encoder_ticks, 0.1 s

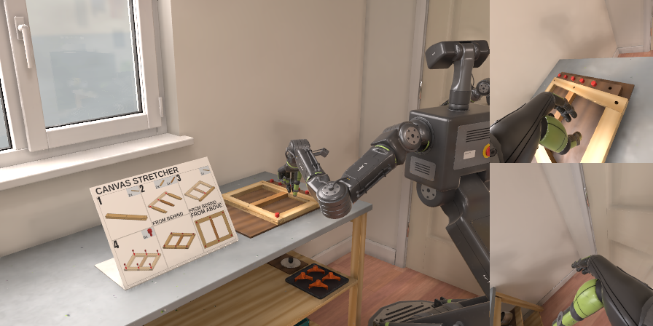R joints 10 61 32 124 78 -89 81, 418 -353 289, 35 71 -61, 80 -57 -20, 96, tips 15 -12 123, 21 106 124, 4 106 125, -13 107 122, -28 104 102. L joints -24 61 32 121 69 -71 1, 372 414 81, 0 1 -100, -97 23 1, 26, tips 15 -27 124, 24 -67 125, 6 -67 125, -10 -40 66, -21 -39 59. Torso joints 295. Base. Camera -1043 1278 712, 86 -41 -30, -43 -90 -2
2165,2741,2414,3461,2933,1039,2969,96,15,-12,123,21,106,124,4,106,125,-13,107,122,-28,104,102,1778,2745,2414,3427,2829,1241,2057,26,15,-27,124,24,-67,125,6,-67,125,-10,-40,66,-21,-39,59,295,0,0,2048

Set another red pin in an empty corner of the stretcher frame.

2167,2742,2414,3460,2935,1038,2970,96,15,-12,123,21,106,124,4,106,125,-13,107,122,-28,104,102,1869,2831,2254,3439,2800,1302,2183,26,15,-27,124,24,-67,125,6,-67,125,-10,-40,65,-21,-39,59,294,0,0,2048
